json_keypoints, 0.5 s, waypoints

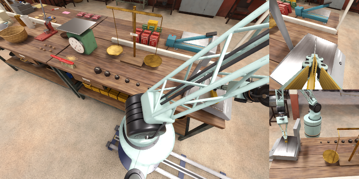R -349 -455 180, 14 -65 -74, -98 -21 0, 0. Base. Camera 8 144 748, 22 -52 -82, -92 -39 0
{"arm": {"points": [-365.9, -376.8, 269.4, -339.3, -453.2, 180.2, -358.9, -457.4, 180.2]}, "base": [0.0, 0.0, 0.000]}

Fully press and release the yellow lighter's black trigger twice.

{"arm": {"points": [-365.0, -376.6, 247.8, -338.5, -452.8, 158.4, -358.0, -457.0, 158.4]}, "base": [-0.1, 0.0, 0.000]}
